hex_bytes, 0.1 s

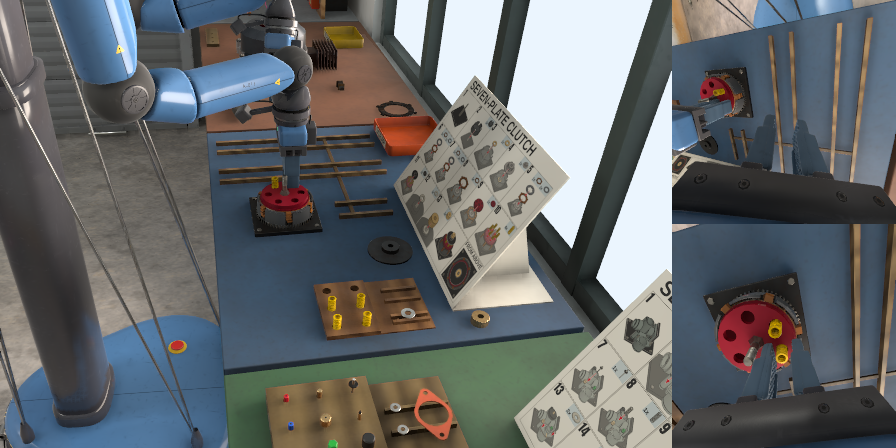R -60 628 1058, 0 100 0, -16 0 99, 21. L -99 534 1238, -3 94 -34, 7 34 94, 24. Base. Camera 697, 3 57 82, 100 -4 0

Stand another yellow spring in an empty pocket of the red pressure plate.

800800800800800800C0B800800800800800800BEE800800800
